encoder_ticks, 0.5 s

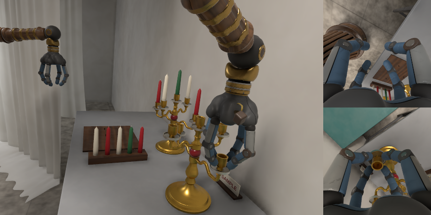R joints 81 88 -110 81 92 -70 -79, 574 -718 225, -1 1 -100, 21 98 1, 39, tips 0 -30 178, 29 0 179, 0 29 179, -29 0 179. L joints 84 67 -100 132 66 -98 -83, 471 359 259, 0 0 -100, 66 75 0, 59, tips 0 40 179, 39 0 179, 0 -39 179, -39 0 179. Torso joints 467. Camera 93 -936 468, 69 68 -24, 71 -69 11
2972,3046,794,2966,3090,1249,1155,39,0,-30,178,29,0,179,0,29,179,-29,0,179,3002,2805,909,3546,2796,933,1102,59,0,40,179,39,0,179,0,-39,179,-39,0,179,467

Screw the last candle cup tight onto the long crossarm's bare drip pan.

2971,3048,791,2966,3092,1249,1009,37,0,-28,178,27,0,179,0,26,179,-27,0,179,3002,2805,911,3547,2797,932,1103,59,0,41,179,39,0,179,0,-39,179,-39,0,179,466
